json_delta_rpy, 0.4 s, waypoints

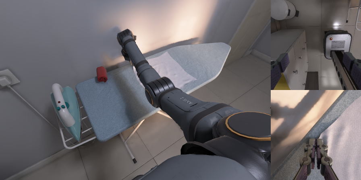R 696 -375 902, 23 -31 -92, -77 -64 2, 1. L 402 338 1132, 0 0 -100, 0 -100 0, 106. Camera 120 -39 1436, 54 -33 -77, -52 -85 0

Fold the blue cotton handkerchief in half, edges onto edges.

{"right": {"position": {"x": -31.7, "y": 3.1, "z": 58.6}, "rotation": {"roll": 5.3, "pitch": -0.4, "yaw": -9.0}, "grip": 0.04}, "left": {"position": {"x": -0.3, "y": -0.6, "z": 0.5}, "rotation": {"roll": 0.1, "pitch": -0.1, "yaw": 0.0}}}
